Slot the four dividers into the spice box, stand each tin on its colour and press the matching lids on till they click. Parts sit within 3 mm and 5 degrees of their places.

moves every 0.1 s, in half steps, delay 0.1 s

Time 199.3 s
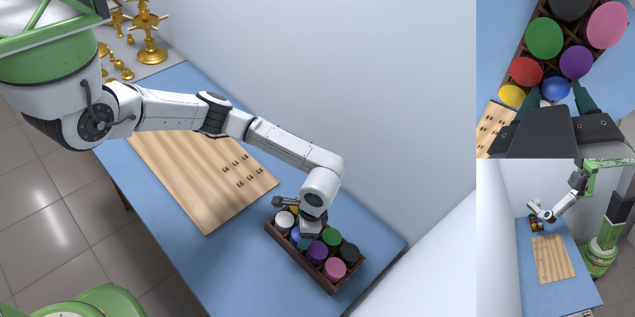C551 R550714353500600500493500400065e485645404

R515416492
R530414483
R542424476e553456485
R547438476
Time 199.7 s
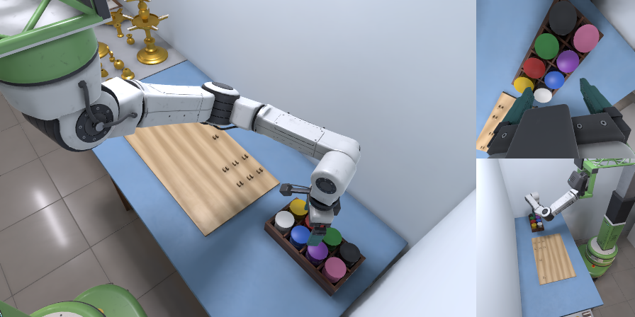C551 R555696351500600500493500400094e490639405

R538458480
R524474487
R510488494
hold
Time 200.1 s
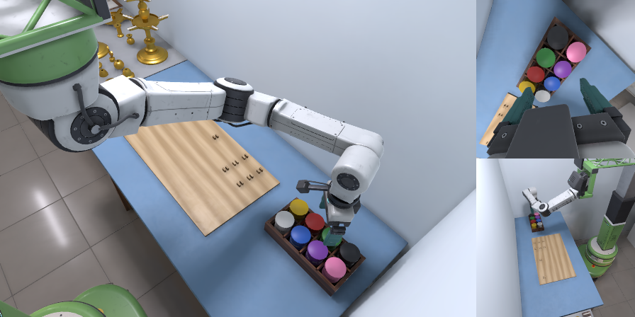C551 R562688347500600500494500400094e499632401

hold
hold
hold
hold
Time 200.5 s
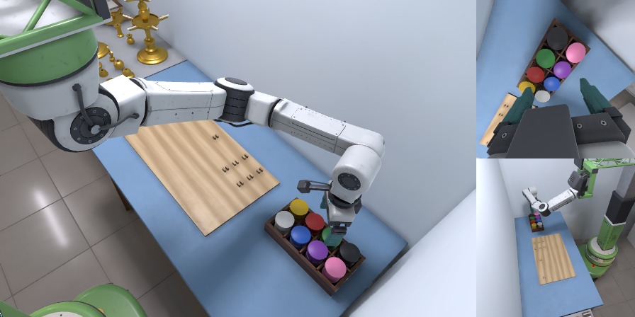C551 R562688347500600500493500400094e499632401

hold
hold
hold
hold
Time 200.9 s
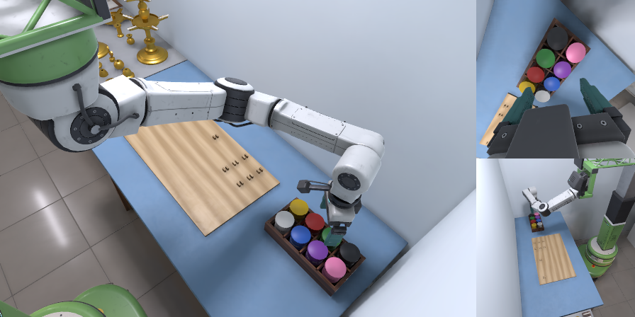C551 R562688347500600500493500400094e499632401

done
